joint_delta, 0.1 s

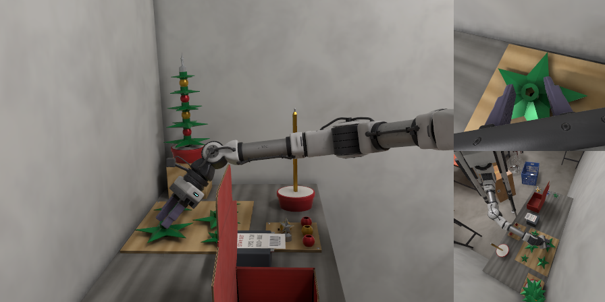R joints 14 76 -88 54 -71 48 -47, 930 300 44, 21 68 -70, 95 -30 0, 44. Torso joints 664. Base. Camera -64 919 512, 74 -63 -24, -66 -75 -4

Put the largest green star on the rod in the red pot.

R500499500499500499499500 B500500500
